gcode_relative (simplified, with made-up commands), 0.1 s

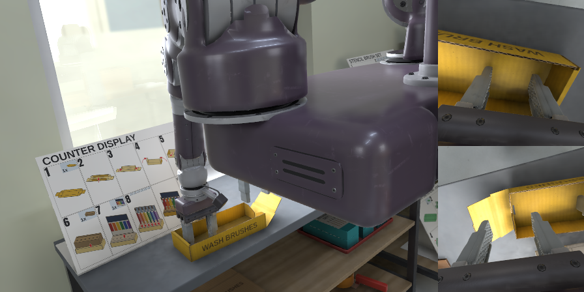R 462 -146 88, 0 0 -100, 2 100 0, 60. L 481 28 14, 0 0 -100, 3 100 0, 56. Base. Camera -239 431 502, 79 -54 -29, -59 -80 -11

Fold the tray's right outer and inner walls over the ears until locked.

G4 P0
